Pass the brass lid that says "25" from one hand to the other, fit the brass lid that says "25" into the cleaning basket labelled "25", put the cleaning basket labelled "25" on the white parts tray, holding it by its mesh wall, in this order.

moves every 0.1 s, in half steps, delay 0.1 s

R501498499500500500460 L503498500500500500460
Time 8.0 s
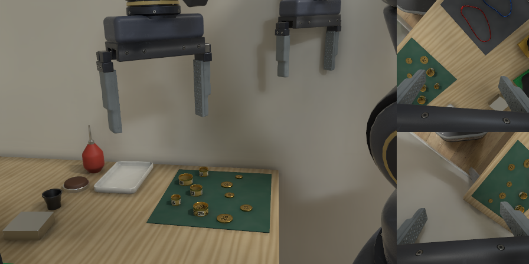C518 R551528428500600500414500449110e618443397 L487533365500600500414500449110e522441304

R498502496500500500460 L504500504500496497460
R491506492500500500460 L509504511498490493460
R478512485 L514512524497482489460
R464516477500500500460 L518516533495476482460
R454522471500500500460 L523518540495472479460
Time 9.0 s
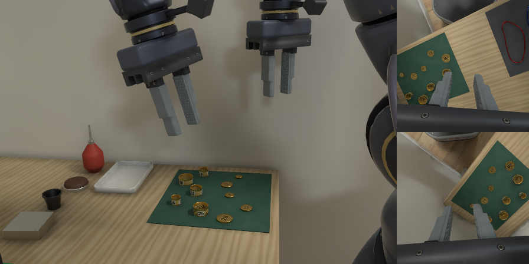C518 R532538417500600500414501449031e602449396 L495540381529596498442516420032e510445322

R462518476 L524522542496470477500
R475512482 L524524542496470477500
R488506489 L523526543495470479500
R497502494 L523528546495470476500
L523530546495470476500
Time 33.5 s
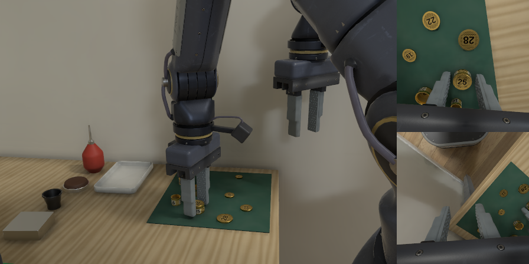C518 R546552409500600500414500449037e606446394 L497584400500600500451500413037e509460359

hold
L501498499500500500494
hold
hold
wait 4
L503500500500500500494
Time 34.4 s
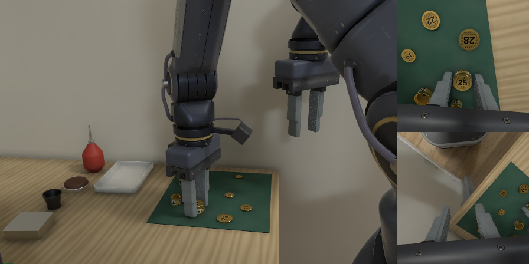C518 R546552409500600500414500449037e606446394 L496584400500600500451500413031e509460359

hold
L501498499500500500494
L501498499
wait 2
L503496500
L501492499
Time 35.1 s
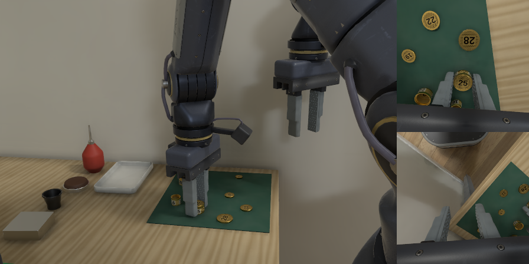C518 R546552409500600500414500449037e606446394 L497585400500600500451500413027e509460359

L501484499
L500476500
L495464506
L484458515
L462470535
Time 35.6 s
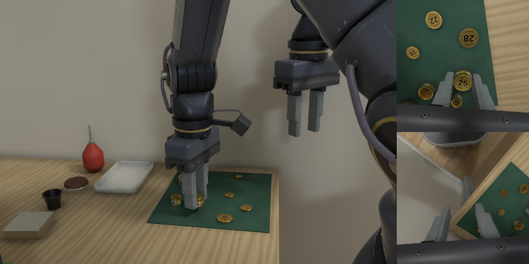C518 R546552409500600500414500449037e606446394 L496579401500600500451500413027e510457356

L441488552
L430500563
L427502563
L429502562
L427502563
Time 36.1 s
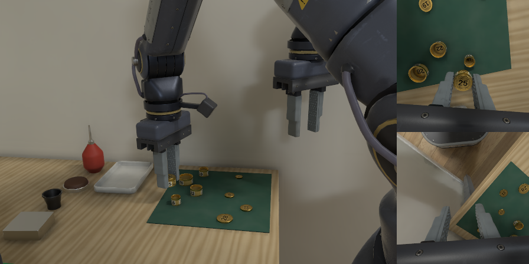C518 R546552409500600500414500449037e606446394 L479577416500600499451500413027e503468363

L427502563
L429502562
L436500557
L445500550
L460498537
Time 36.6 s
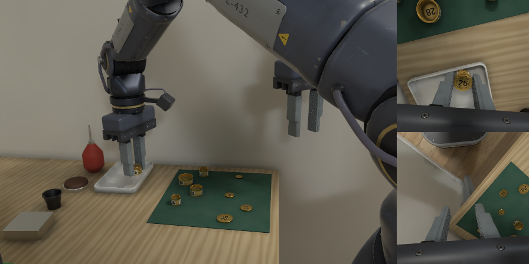C518 R546552409500600500414500449037e606446394 L461577432501600499451500413027e497485372

L477498522
L489498509
hold
hold
hold
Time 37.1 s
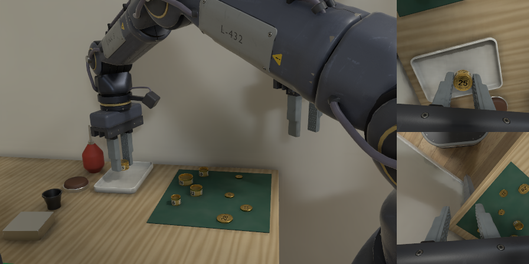C518 R546552409500600500414500449037e606446394 L457578436500600500451500413027e496490374

L503508500
L503520500
L503526500
L501522499
L501516499
L501512499
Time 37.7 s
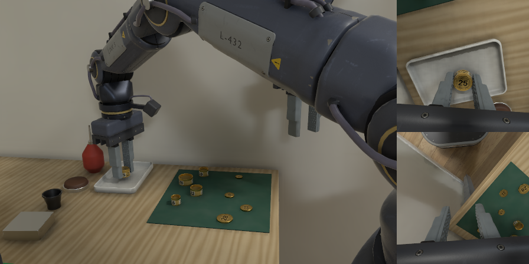C518 R546552409500600500414500449037e606446394 L457583436500600500451500413027e496493375

hold
hold
hold
L504498498500500500515
hold
hold
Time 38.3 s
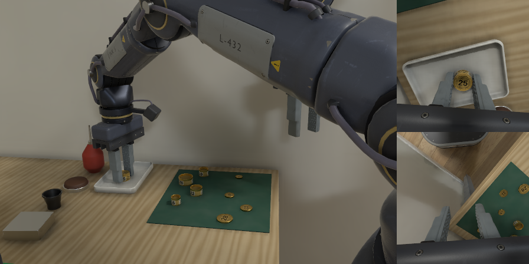C518 R546552409500600500414500449037e606446394 L457584436500600500451500413027e496494376

hold
L501498499
hold
L501494499
L504488498
L507476496
L510462495
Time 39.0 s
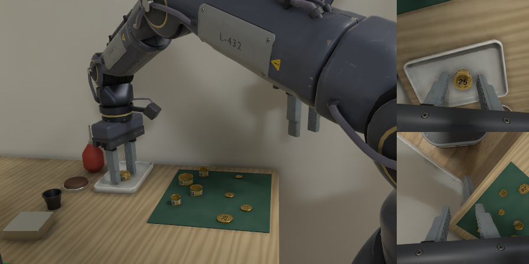C518 R546552409500600500414500449037e606446394 L457582436500600500451500413042e496492375

L511450494
L517446491
L518442489
L519444488
L518450489
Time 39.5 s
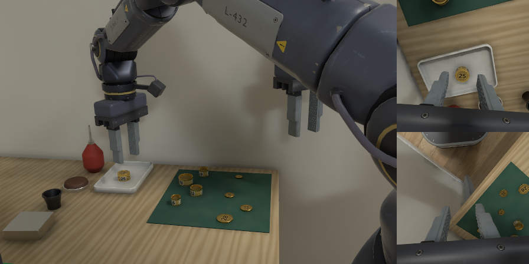C518 R546552409500600500414500449037e606446394 L460570434500600500451500413042e498484372

L514466491
L508480497
hold
hold
hold
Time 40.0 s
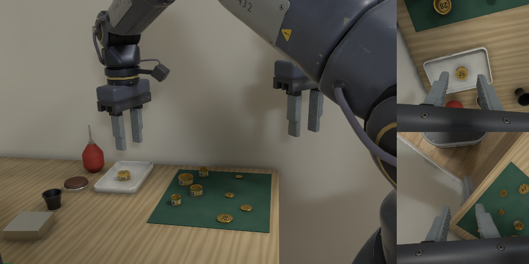C518 R546552409500600500414500449037e606446394 L462564433500600500451500413042e500478370

hold
hold
hold
hold
hold
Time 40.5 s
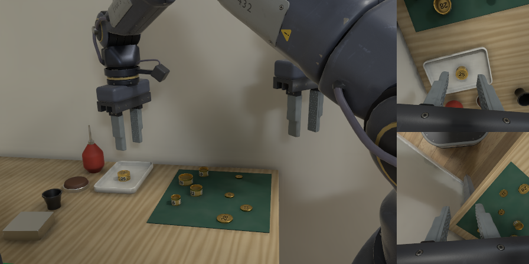C518 R546552409500600500414500449037e606446394 L462564433500600500451500413042e500478370

hold
